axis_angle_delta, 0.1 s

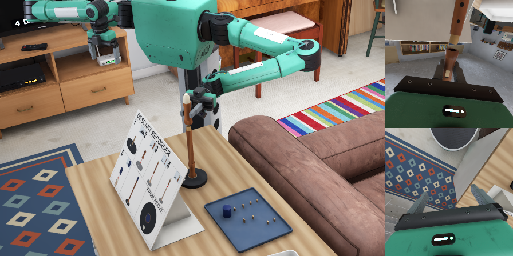R 404 -128 324, 0 0 -100, 0 100 0, 110. L 603 372 290, 100 5 0, -5 100 0, 24. Base. Camera 1870 1170 1180, -72 -44 -54, -49 87 -6

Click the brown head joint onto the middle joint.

right position: 0.0 0.0 0.0; rotation: 0.70 -0.72 0.00 0.1
left position: 0.2 -0.1 -0.6; gripper: 0.0
base: 0.0 0.0 0.0
